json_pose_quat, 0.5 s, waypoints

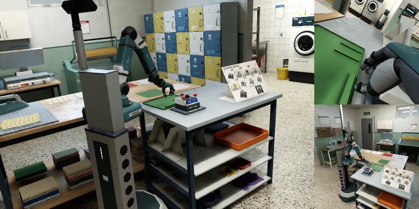R 518 -34 104, 26 16 -95, 91 -37 19, 30, tips 15 24 125, 23 69 126, 6 70 125. Base. Camera -1038 -1169 624, 74 60 -29, 61 -79 -8
{"arm": {"position": [0.518, -0.034, 0.104], "rotation": [0.009, 0.814, 0.560, 0.154], "gripper": 0.030, "thumb": [0.015, 0.024, 0.125], "index": [0.023, 0.069, 0.126], "middle": [0.006, 0.070, 0.125]}, "base": [0.000, 0.000, 0.000]}

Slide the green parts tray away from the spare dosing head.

{"arm": {"position": [0.507, 0.098, 0.061], "rotation": [0.045, 0.694, 0.693, 0.190], "thumb": [0.014, 0.023, 0.124], "middle": [0.006, 0.070, 0.126]}}
